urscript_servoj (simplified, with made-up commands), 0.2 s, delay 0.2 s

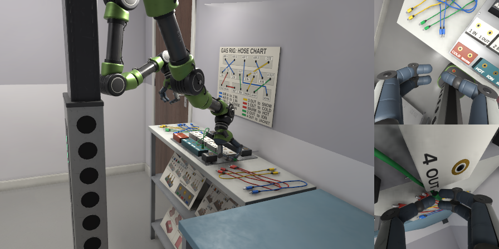R joints -29 24 45 -11 -106 46, 499 -113 877, 24 -58 -78, 96 2 28, 4, tips 0 -11 129, 12 12 131, -12 9 130. L joints 25 -15 130 25 -104 98, 356 340 1062, 0 30 -95, 46 -85 -27, 16, tips 0 17 129, 12 -16 131, -12 -16 131. Torso joints 814. Base. Camera -215 -1118 1334, 41 88 -24, 91 -42 3
right: servoj([-0.5050, 0.4203, 0.7825, -0.2004, -1.8531, 0.8049])
right: rq_move(247)
right: set_thumb([0.000, -0.011, 0.129])
right: set_index([0.012, 0.012, 0.131])
right: set_middle([-0.012, 0.009, 0.130])
left: servoj([0.4298, -0.2655, 2.2711, 0.4362, -1.8217, 1.7185])
left: rq_move(223)
left: set_thumb([0.000, 0.017, 0.129])
left: set_index([0.012, -0.016, 0.131])
left: set_middle([-0.012, -0.016, 0.131])
set_torso([0.814])
set_base([0.000, 0.000, 0.0000])

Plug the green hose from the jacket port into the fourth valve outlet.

right: servoj([-0.4137, 0.1415, 1.4374, -0.1969, -1.9292, 0.7020])
right: rq_move(255)
right: set_thumb([0.000, 0.001, 0.121])
right: set_index([0.012, 0.001, 0.123])
right: set_middle([-0.012, 0.001, 0.125])
left: set_index([0.012, -0.016, 0.130])
left: set_middle([-0.012, -0.016, 0.130])
set_base([0.000, 0.000, -0.0004])
